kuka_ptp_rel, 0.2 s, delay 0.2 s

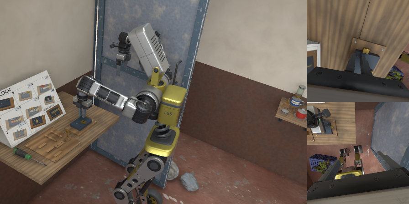R joints 133 52 -97 121 -53 99 -109, 304 -181 1152, 0 0 -100, 0 -100 0, 110. L joints 104 1 -130 76 -63 57 143, 473 1 869, 0 0 -100, -99 16 0, 16. Torso joints 414. Base. Camera -237 1425 2005, 16 -83 -53, -95 -27 14

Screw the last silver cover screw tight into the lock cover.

L: GRIP(0.0)
